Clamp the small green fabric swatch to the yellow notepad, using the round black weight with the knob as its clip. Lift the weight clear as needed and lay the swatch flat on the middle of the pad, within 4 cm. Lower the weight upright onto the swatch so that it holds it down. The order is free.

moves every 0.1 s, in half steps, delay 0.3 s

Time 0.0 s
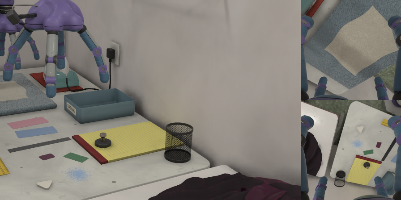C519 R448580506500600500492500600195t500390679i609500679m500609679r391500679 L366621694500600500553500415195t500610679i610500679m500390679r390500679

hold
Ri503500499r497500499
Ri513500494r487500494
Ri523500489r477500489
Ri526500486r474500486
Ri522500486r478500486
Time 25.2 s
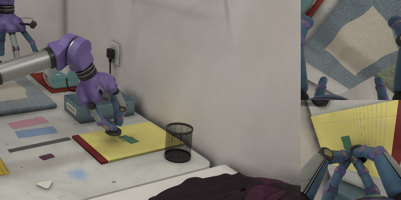C519 R482639586544588519415534539012t500488678i519501679m500520679r486500677 L366621694500600500553500415195t500610679i610500679m500390679r390500679

R513526508
R502524503
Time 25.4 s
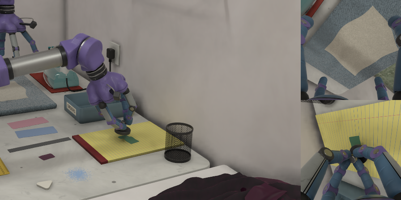C519 R488641589544588519415534539012t500488678i519501679m500520679r486500677 L366621694500600500553500415195t500610679i610500679m500390679r390500679

R500522500
R497518499
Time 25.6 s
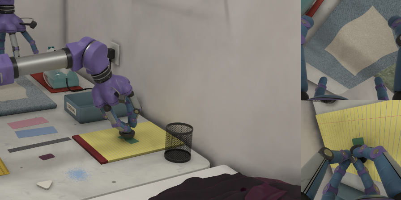C519 R489644590544588519415534539012t500488678i519501679m500520679r486500677 L367621694500600500553500415195t500610679i610500679m500390679r390500679

R497510499
Rm499464475r528501480
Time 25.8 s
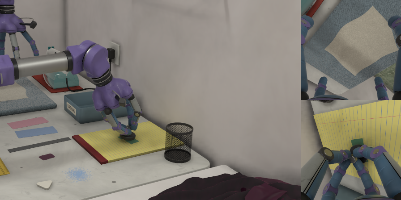C519 R489646590544588519415534539012t500488678i519501679m500520679r486500677 L366621694500600500553500415195t500610679i610500679m500390679r390500679

hold
hold
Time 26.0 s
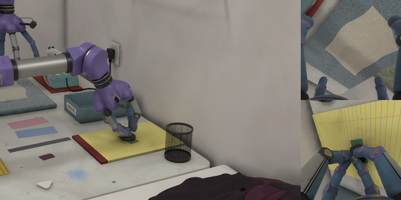C519 R489647591545587520415535540012t500488677i518501678m501520679r486500677 L366621694500600500553500415195t500610679i610500679m500390679r390500679

hold
R499504498t500512493i480500488m499479488r516501490
R499500498t500501499i498500499m500498499r502500499
R501500497t500498500i502500500m500502500r498500500
R501498497t500496500i503500500m500503500r497500500
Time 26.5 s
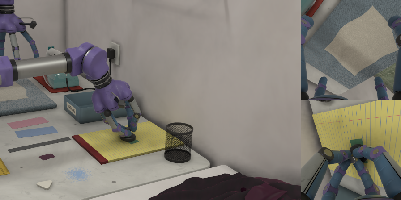C519 R489647591545587520415535540012t500488677i518501678m501520679r486500677 L366621694500600500553500415195t500610679i610500679m500390679r390500679

R500494500t500489500i508500499m500508499r491500500
R498488501t500483500i514499499m499513498r484500500
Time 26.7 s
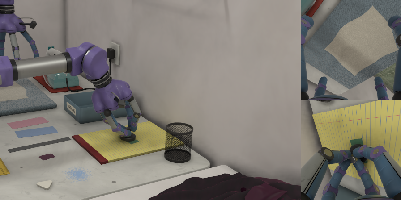C519 R489647591545587519415535539015t500487678i520501679m501521680r485500678 L366621694500600500553500415195t500610679i610500679m500390679r390500679

R494476499t500486501i514499499m499513498r487500501
R488466493t500493501i506499500m499505500
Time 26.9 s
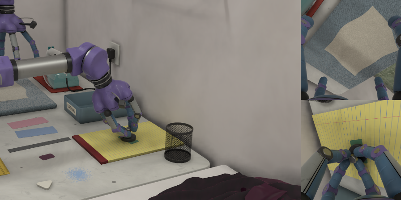C519 R489646590545587519415535539019t500485678i522501679m501524680r484500678 L366621694500600500553500415195t500610679i610500679m500390679r390500679

R478452488t500498501i499500501m500499501
R466440484m500496501
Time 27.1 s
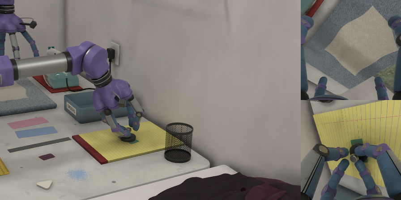C519 R489645590545587519415535539037t500474678i529501678m500530678r475500677 L366621694500600500553500415195t500610679i610500679m500390679r390500679

R450432478
R441430472m500498500
